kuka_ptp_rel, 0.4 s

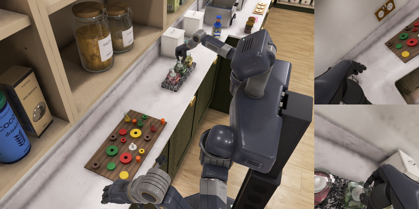R joints 80 82 -77 69 73 -62 6, 520 -574 132, 0 0 -100, 95 -32 0, 5, tips 15 32 124, 16 61 124, 7 43 71, -10 41 64, -22 39 57. L joints 103 72 -39 110 88 -106 -2, 299 457 259, 0 0 -100, -100 0 0, 96, tips 15 12 123, 21 -106 124, 4 -106 125, -13 -107 122, -28 -104 102. Torso joints 625. Base. Camera 37 760 1047, 32 -66 -68, -90 -44 0

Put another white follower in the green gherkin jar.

R: PTP_REL {A1 -0.07, A2 0.39, A3 0.34, A4 -0.04, A5 0.22, A6 -0.45, A7 -0.01}
R: GRIP(19.8)
R: SET_thumb({thumb_x -0.8, thumb_y -4.6, thumb_z 0.0})
R: SET_index({index_x -1.0, index_y 4.9, index_z 0.7})
R: SET_middle({middle_x 0.1, middle_y -0.1, middle_z 2.0})
R: SET_ring({ring_x 0.0, ring_y -0.8, ring_z 1.0})
R: SET_little({little_x 0.7, little_y -0.1, little_z 1.2})
